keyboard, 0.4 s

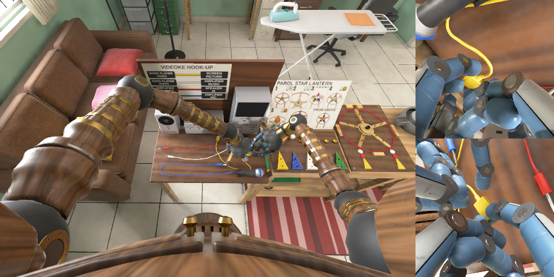R 256 931 444, -62 77 -17, 74 64 20, 0, tips 0 21 148, 12 3 179, 0 -24 105, -12 3 179. L 207 941 431, 41 91 3, -87 41 -27, 0, tips 0 -21 146, 20 0 179, 0 24 105, -19 0 179. Base. Head 0 60. Camera 1009, 0 87 49, 100 0 0

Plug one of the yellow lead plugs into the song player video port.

L> d8 f5 w3 thumb 0 0 2
